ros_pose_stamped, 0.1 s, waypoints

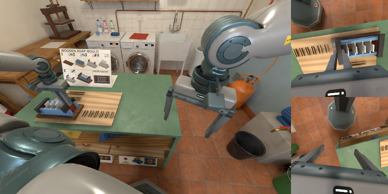R 362 12 1118, 0 0 -100, 0 100 0, 128. L 284 667 955, 0 1 -100, -41 91 1, 19. Camera 125 42 1438, 63 34 -70, 47 -88 0
right_pose: {position: {x: 0.3621, y: 0.0124, z: 1.1178}, orientation: {x: 0.000, y: -1.000, z: 0.001, w: 0.001}}
right_gripper: {position: 0.1280}
left_pose: {position: {x: 0.2844, y: 0.6673, z: 0.9547}, orientation: {x: -0.211, y: 0.977, z: 0.003, w: 0.001}}
left_gripper: {position: 0.0192}

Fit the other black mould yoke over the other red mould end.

right_pose: {position: {x: 0.3618, y: 0.0123, z: 1.1179}, orientation: {x: -0.004, y: -1.000, z: 0.001, w: 0.001}}
left_pose: {position: {x: 0.2841, y: 0.6669, z: 0.9462}, orientation: {x: -0.204, y: 0.979, z: 0.001, w: 0.002}}
left_gripper: {position: 0.0002}
